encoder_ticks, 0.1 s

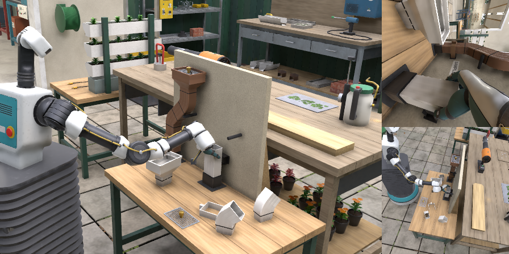R joints 49 39 57 74 -62 -115, 677 -502 176, 72 -25 -65, 34 94 1, 72, tips 15 6 126, 21 93 126, 4 93 126, -13 93 122, -28 94 107. Torso joints 226. Base. Camera -982 -1423 1059, 79 50 -37, 54 -84 2
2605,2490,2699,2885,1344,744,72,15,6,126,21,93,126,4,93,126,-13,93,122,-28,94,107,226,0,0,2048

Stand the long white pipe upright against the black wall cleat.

2608,2489,2692,2885,1343,740,58,15,8,126,21,92,126,4,93,126,-13,93,122,-28,94,107,226,0,0,2048
